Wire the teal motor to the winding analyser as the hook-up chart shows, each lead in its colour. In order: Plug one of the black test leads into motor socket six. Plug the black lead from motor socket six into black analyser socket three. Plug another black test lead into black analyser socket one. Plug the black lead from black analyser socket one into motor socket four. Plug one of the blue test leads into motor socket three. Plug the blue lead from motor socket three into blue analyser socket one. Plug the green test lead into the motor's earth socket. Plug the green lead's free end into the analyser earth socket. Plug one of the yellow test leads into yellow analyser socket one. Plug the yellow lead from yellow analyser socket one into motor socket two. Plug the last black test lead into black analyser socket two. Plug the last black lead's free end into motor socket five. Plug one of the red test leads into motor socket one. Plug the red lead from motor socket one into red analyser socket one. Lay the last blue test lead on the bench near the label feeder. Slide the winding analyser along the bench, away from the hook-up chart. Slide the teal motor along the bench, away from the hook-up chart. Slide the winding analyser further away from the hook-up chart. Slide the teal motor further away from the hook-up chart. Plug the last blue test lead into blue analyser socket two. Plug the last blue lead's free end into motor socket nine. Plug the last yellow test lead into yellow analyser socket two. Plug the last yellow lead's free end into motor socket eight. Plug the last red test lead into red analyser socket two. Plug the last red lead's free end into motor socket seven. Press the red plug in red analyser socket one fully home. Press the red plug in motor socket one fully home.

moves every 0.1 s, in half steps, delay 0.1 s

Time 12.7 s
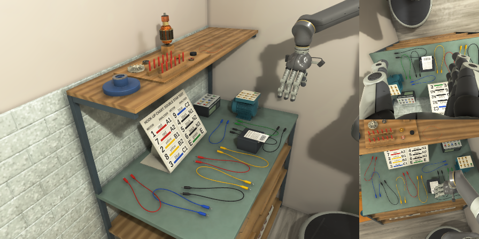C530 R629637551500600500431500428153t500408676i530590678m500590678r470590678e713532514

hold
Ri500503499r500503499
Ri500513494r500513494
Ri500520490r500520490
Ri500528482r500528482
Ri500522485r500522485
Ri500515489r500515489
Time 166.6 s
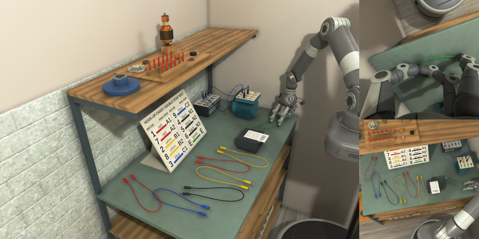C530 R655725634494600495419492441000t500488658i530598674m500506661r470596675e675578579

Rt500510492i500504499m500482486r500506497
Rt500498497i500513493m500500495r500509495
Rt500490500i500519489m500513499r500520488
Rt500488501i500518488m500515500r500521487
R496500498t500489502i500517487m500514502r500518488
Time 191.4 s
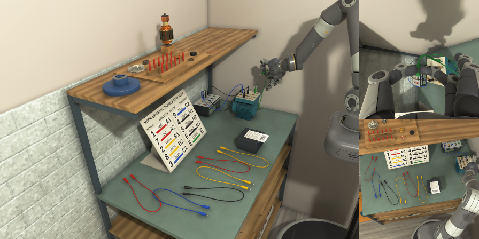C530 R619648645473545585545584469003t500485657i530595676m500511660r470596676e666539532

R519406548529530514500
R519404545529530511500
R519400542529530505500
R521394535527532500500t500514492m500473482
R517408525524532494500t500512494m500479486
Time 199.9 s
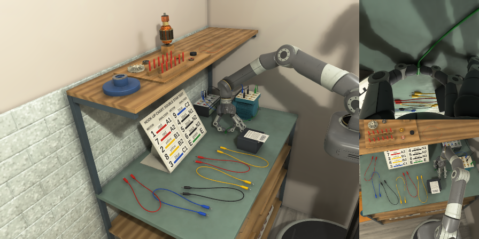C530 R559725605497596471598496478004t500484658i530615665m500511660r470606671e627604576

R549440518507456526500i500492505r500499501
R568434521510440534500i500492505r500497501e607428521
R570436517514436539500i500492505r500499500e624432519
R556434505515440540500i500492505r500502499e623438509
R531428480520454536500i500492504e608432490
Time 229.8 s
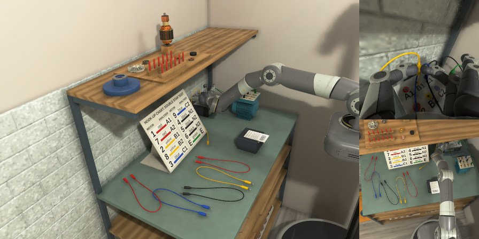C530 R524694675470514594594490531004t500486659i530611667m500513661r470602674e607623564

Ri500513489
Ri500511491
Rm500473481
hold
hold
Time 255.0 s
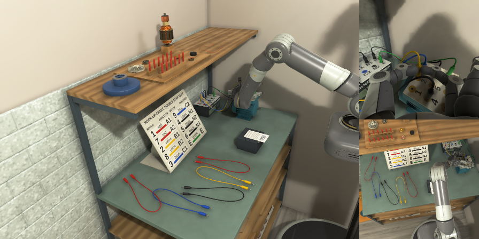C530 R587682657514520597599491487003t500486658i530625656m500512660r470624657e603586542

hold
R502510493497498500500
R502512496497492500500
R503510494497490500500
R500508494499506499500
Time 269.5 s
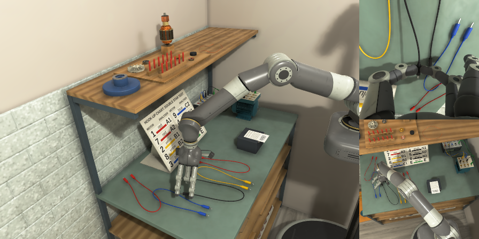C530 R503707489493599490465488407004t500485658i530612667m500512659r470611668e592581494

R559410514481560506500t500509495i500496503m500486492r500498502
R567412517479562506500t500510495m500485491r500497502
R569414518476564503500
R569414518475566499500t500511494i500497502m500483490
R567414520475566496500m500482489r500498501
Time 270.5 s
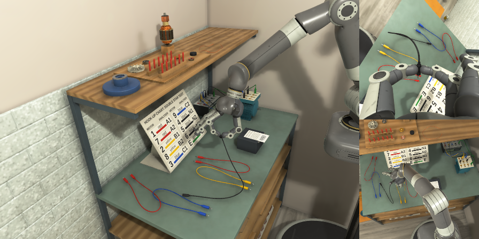C530 R538658499467591475406470516004t500485658i530604672m500512660r470603672e643538498

R549420512479568484500
R543424512482566484500i500497501m500477485r500498502
R538428509485562484500t500514491m500477484r500497502
R532432506488560484500i500497502m500476484
R527436503491560484500
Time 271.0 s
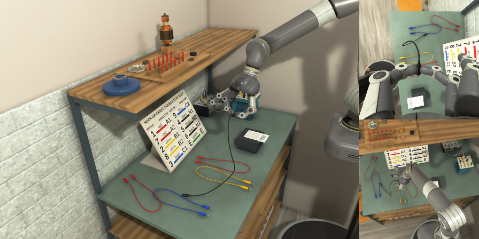C530 R551637502465592481434490574004t500485658i530601673m500512660r470601674e666533498

R523440501492560486500t500515490i500497502m500475482r500497501
R519442497493562487500
R516442494495562486500t500516489i500497501m500474481r500497501
R513438493496564487500
R512436492499570487500i500498501r500498501
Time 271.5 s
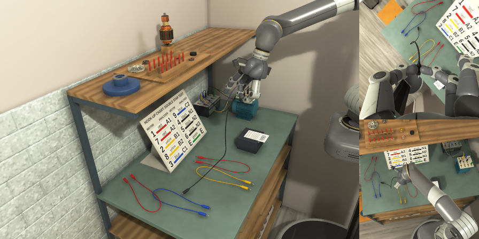C530 R557622501468594492481502598004t500485658i530597675m500512660r470597675e675532498

R513428488500574489500
R513420488503572492500
R512424492503554494500
R510438496503530497500
R507460499503514497500
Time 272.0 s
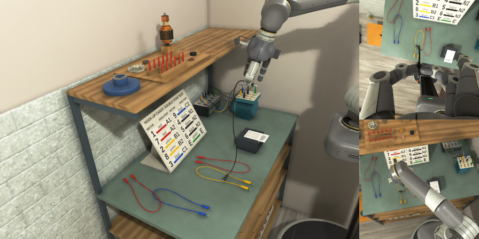C530 R562601499476597510546502589004t500485658i530595676m500512660r470595676e678532497

R503482500
hold
hold
hold
hold
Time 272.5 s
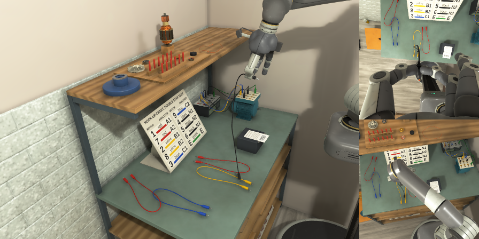C530 R563598499477597512549500587004t500485658i530595676m500512660r470595676e677532497

hold
hold
hold
hold
hold
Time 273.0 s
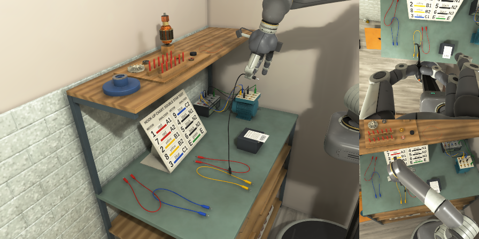C530 R563598499478597512549500587004t500485658i530595676m500512660r470595676e677532497

hold
hold
hold
hold
hold
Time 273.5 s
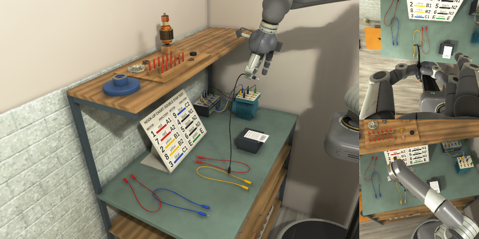C530 R563598499478597512549500587004t500485658i530595676m500512660r470595676e677532497

hold
R500526508
R496554520497502503500
R493574539494504505500
R490584558491506505500
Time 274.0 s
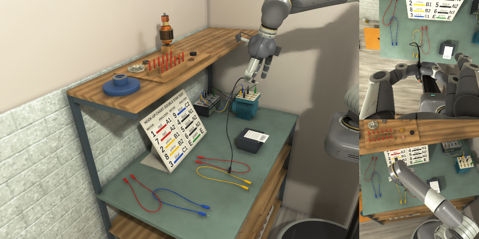C530 R562606502477597511550502587004t500485658i530595676m500512660r470595676e677532497

R490588572493508507500t500516490i500499500m500473480
R491584579495508510500
R491578582498508513500
R492576586498510515500
R492572589499512517500
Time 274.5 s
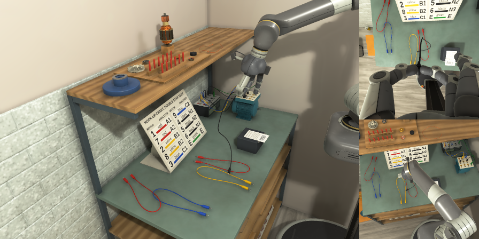C530 R559629522470595508555511583004t500485659i530594676m500512660r470595676e671532498

R493570590502512517500
R495566592503514519500
R495564595503516519500
R497558598505518520500
R499554596506520519500
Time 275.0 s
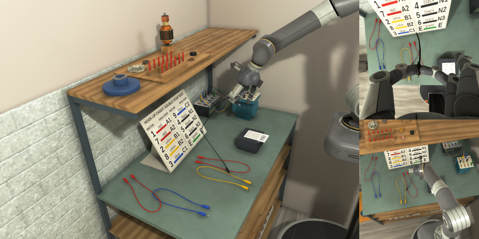C530 R557648547457589513563519575004t500485659i530594676m500512660r470595676e660534502

R503544589508520517500
R502536582511520517500
R504528572512518513500
R506522563512516510500
R503518557512516510500
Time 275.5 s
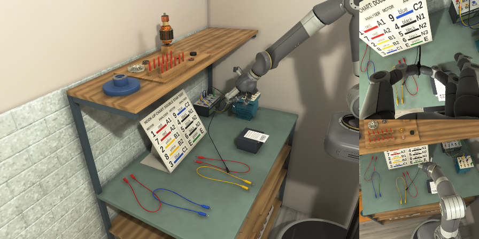C530 R557658569449581528572523565004t500485659i530594676m500512660r470595676e652536509

R505516555514516509500
R503514560515516508500
R503516574521520511500
R503520589526524511500e468522557
R500520598531524510500
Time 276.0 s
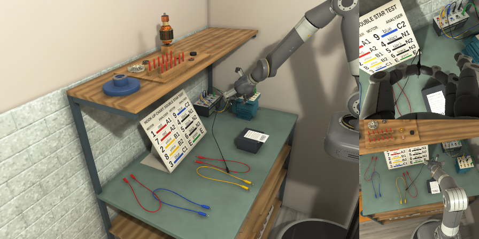C530 R558662586448572546580521557004t500485659i530594676m500512660r470595676e649539518

R499516599534522507500
R496516599534520507500
R493518602535520506500
R488518606535518506500
R486520606535516506500
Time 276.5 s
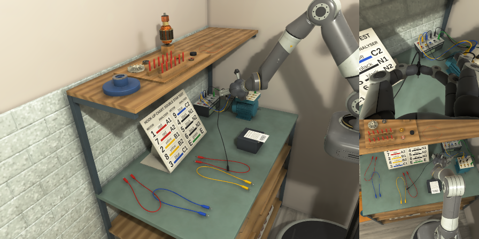C530 R557667614456551574589512545004t500485659i530594676m500512660r470595676e634550533

R486520608534514504500
R483522608532512503500
R481524610531510504500
R480528608528508504500
R480530605525506504500
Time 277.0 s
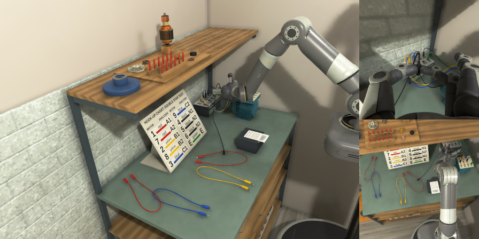C530 R552673647465522591594502535004t500485659i530594676m500512660r470595676e614577550

R480532605522504504500t500518488m500474482
R479536601514502503500
R478542597508500503500
R479548587506500503500
R481554571
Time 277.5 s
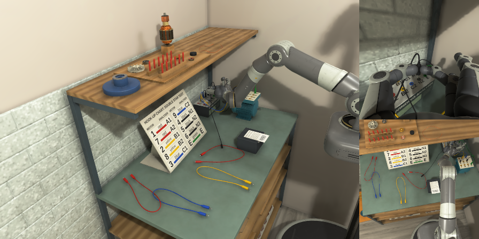C530 R547682673468509594595500532004t500485659i530594676m500512660r470595676e610599561

R487550548
R493540525
R497520508
hold
R499498501
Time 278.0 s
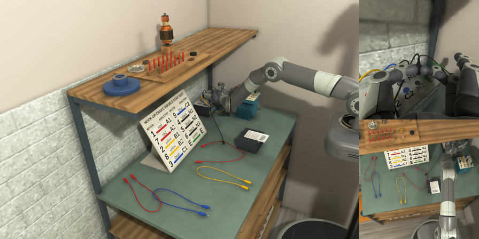C530 R544694684468507595595500532004t500485659i530594676m500512660r470595676e610618566

hold
hold
hold
hold
R500512494
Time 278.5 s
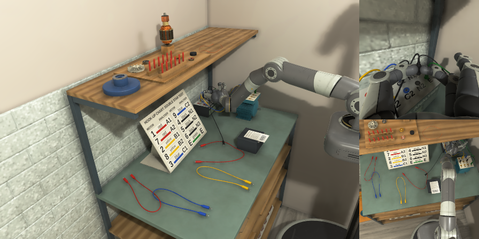C530 R544694684468507594595500532004t500485659i530594676m500512660r470595676e610618566

R502526490
R500524494
R498514504
R498508507
R500508506
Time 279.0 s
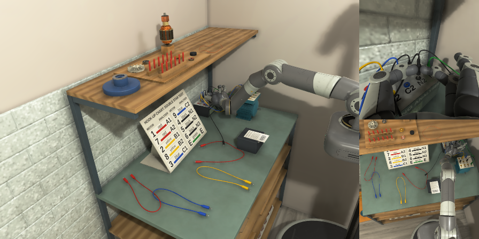C530 R544699684468507594595500532004t500485659i530594676m500512660r470595676e609622566

R500508500
R503510494
R502512493
R503514494
R502514496
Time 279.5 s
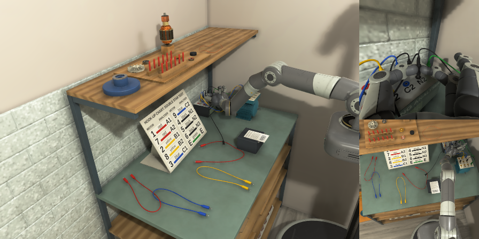C530 R544700684468507594595500532004t500485659i530594676m500512661r470595676e609624566

R503514497
R503510497
hold
hold
hold
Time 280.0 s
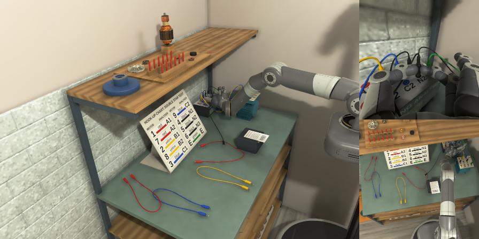C530 R544701684468507594595500532004t500485659i530594676m500512661r470595676e609624566

R502510496499494499500
R503510494499492499500
R503510497499504499500
R500512500500516500500
R500512500500510500500t500518488m500472481
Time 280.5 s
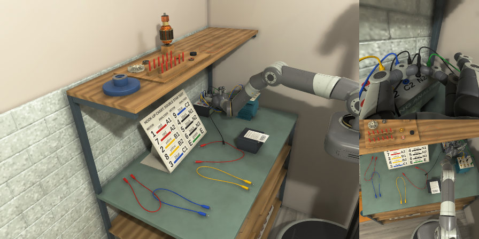C530 R544701684468506595595500532004t500485659i530594676m500512661r470595676e609626566

R503514497497496500500
hold
hold
hold
R501502499
